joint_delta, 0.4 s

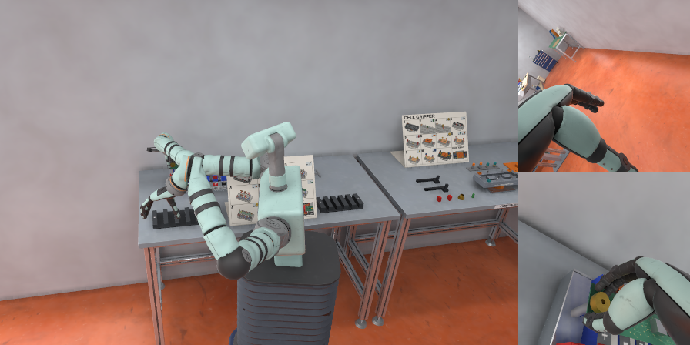R joints 98 14 112 58 -102 -73 75, 569 -540 134, 0 0 -100, -15 -99 0, 31, tips 12 18 104, 20 61 105, 5 62 105. L joints 114 95 -54 110 144 -124 88, 399 300 456, 0 0 -100, -100 0 0, 81, tips 13 10 103, 18 -89 104, 3 -90 105. Torso joints 246. Base. Camera 88 1380 1287, 2 -85 -52, -100 -4 4

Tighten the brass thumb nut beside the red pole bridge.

R547509477513500451492503t500498500i500502500m501500500 L500500500500501500501500
